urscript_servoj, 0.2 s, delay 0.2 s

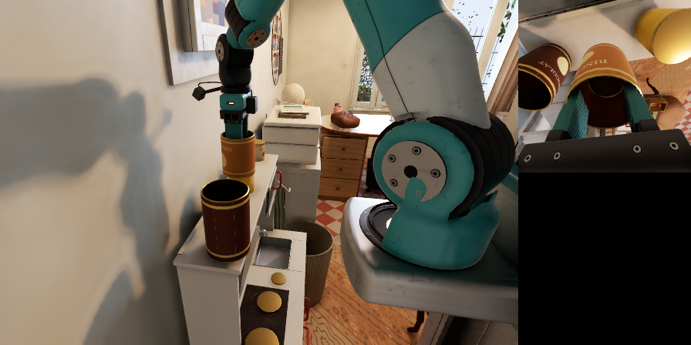R joints 44 27 107 0 45 -45, 545 -408 223, 0 -1 -100, 0 -100 1, 48. Torso joints 893. Camera 377 211 421, 16 -89 -43, -98 -18 0
servoj([0.7725, 0.4706, 1.8722, 0.0037, 0.7919, -0.7768])
rq_move(126)
set_torso([0.893])

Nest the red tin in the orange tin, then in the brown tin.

servoj([0.6497, 0.2741, 1.9968, 0.0050, 0.8652, -0.6556])
rq_move(108)
